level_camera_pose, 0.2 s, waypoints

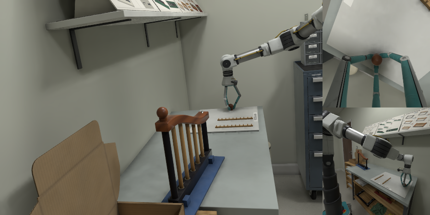R 361 536 1810, 0 100 0, -98 0 20, 18, tips 0 -15 199, 15 8 199, -12 7 199. Base. Camera 560, -4 25 97, 99 14 0
R590634702500600500402500520018t500500500i500500500m500500500 B500500500

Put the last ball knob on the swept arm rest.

R591626702500600500402500520003t500509497i486493494m513493494 B500500499
